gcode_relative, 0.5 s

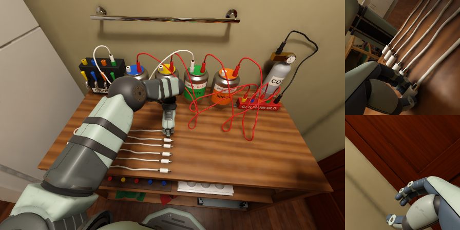R 497 -558 299, 98 -14 15, -16 -98 9, 26, tips 12 20 104, 20 59 105, 5 58 105, -8 34 55. L 488 124 14, 2 -5 -100, 98 17 1, 10, tips 12 -26 104, 21 -48 106, 5 -49 104, -8 -34 52. Base. Head 13 50. Camera 130 16 582, 62 15 -77, 23 -97 0

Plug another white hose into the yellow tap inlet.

T1 G91 G1 X-0.8 Y-0.1 Z0.3 A0.0 B0.0 C0.0 S25.7
T2 G91 G1 X-0.9 Y-0.1 Z36.6 A0.0 B0.0 C0.0 S0.0
T2 M100 (ring) 0.0 -0.1 -3.3
